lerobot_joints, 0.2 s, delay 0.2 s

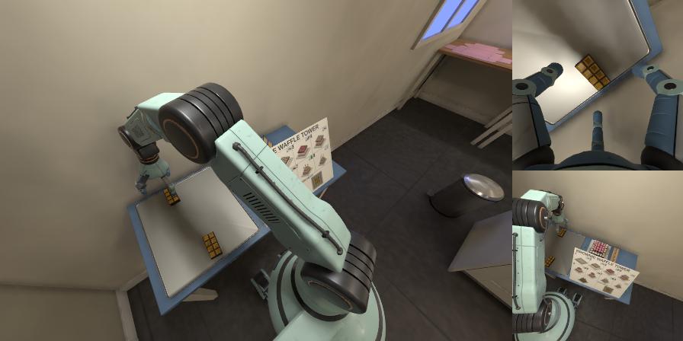R joints -21 42 75 8 53 -6, 549 254 111, -1 16 -99, 93 38 5, 111, tips 0 -63 146, 55 32 146, -54 32 147. Torso joints 279. Base. Camera 31 166 700, 48 -36 -80, -60 -80 0
{"j1.pos": -20.8, "j2.pos": 41.7, "j3.pos": 75.2, "j4.pos": 7.5, "j5.pos": 53.3, "j6.pos": -6.1, "grip.pos": 78, "thumb_x.pos": 0.0, "thumb_y.pos": -63.5, "thumb_z.pos": 146.3, "index_x.pos": 54.9, "index_y.pos": 31.9, "index_z.pos": 146.5, "middle_x.pos": -54.5, "middle_y.pos": 31.8, "middle_z.pos": 146.6, "t1.pos": 278.6, "forward.pos": 0.0, "left.pos": 0.0, "turn_left.pos": 0.0}

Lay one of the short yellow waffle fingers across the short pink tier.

{"j1.pos": -21.4, "j2.pos": 47.3, "j3.pos": 74.4, "j4.pos": 12.9, "j5.pos": 47.2, "j6.pos": -17.6, "grip.pos": 78, "thumb_x.pos": 0.0, "thumb_y.pos": -63.6, "thumb_z.pos": 146.3, "index_x.pos": 55.7, "index_y.pos": 32.1, "index_z.pos": 146.4, "middle_x.pos": -55.1, "middle_y.pos": 32.3, "middle_z.pos": 146.3, "t1.pos": 278.5, "forward.pos": 0.0, "left.pos": 0.0, "turn_left.pos": 0.0}
